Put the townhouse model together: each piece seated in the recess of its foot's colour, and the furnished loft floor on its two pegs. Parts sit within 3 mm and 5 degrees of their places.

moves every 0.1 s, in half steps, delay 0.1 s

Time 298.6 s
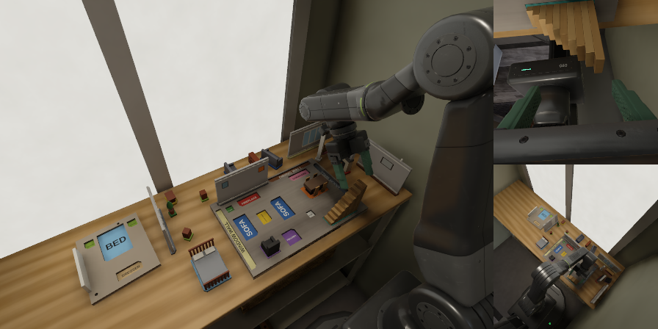C544 R575640376531579448586500551087e572535336

hold
hold
hold
R501500498
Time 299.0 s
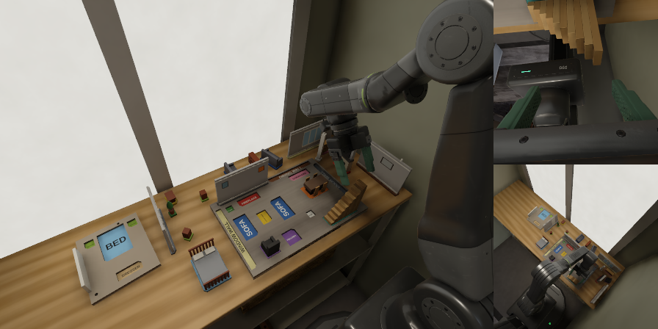C544 R575637376531579448586500551087e571531337

hold
B500503500
B501513500
B501528500
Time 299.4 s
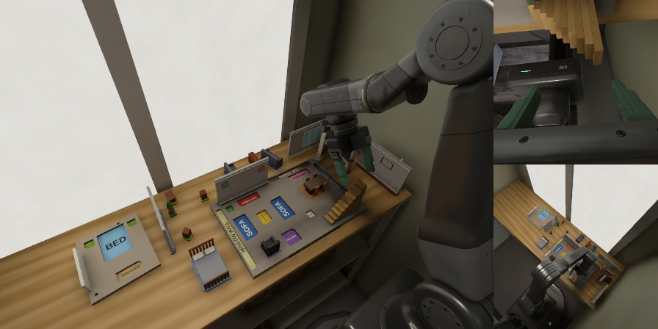C544 R575637375531579448586500551087e571531337

B502542500
B502552500
B502558500
B502559500
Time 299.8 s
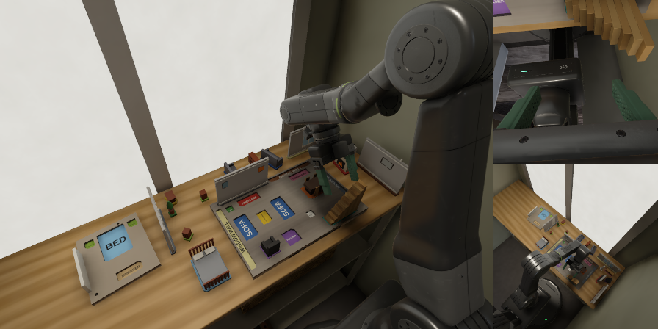C544 R559637366531579448586500551087e558531329

B502555500
B502546500
B502534500
B501520500
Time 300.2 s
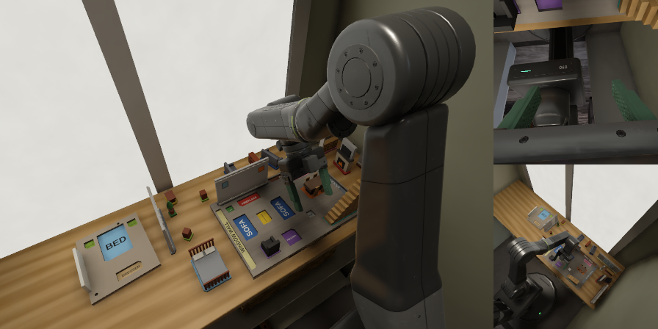C544 R540637354532579448586500551087e538531317

hold
hold
hold
hold
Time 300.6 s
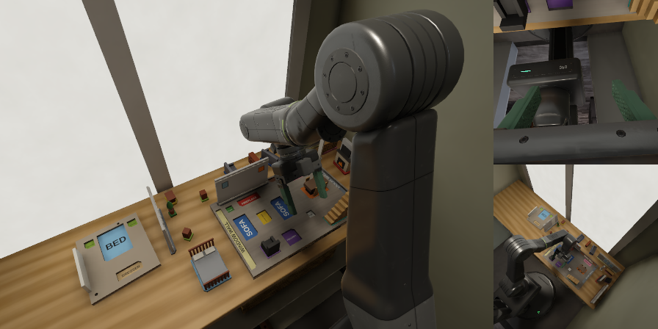C544 R537637353531579448586500551087e533531314

hold
R490504522505500503500
R480506550511500506460
R467510582517502511460
R457510606522502514460
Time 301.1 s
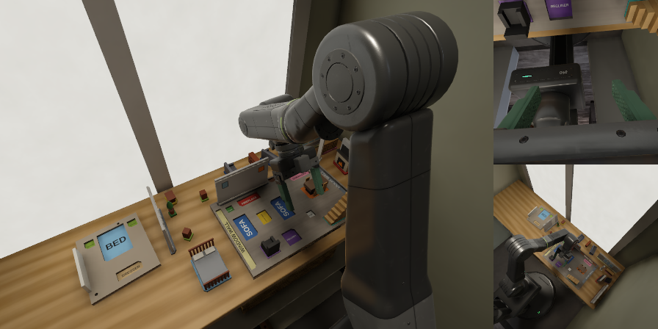C544 R535638358530582451586500551087e533532316

R452512619526502514471
R451512621526502514500
R450512623528502515500
R450512623528502515500
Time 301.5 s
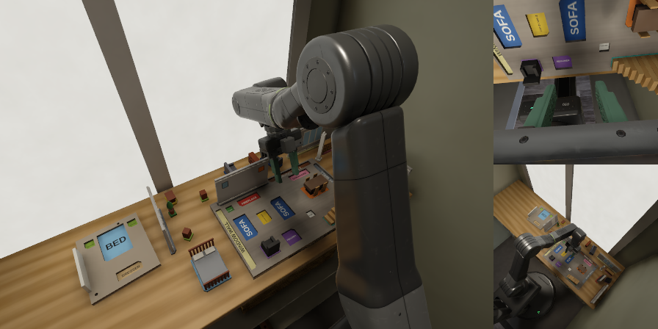C544 R525640382520591465587500550047e530538325

R450512623528502515500
R450514623527502517500
R452526619526502516500
R456542612526502514500
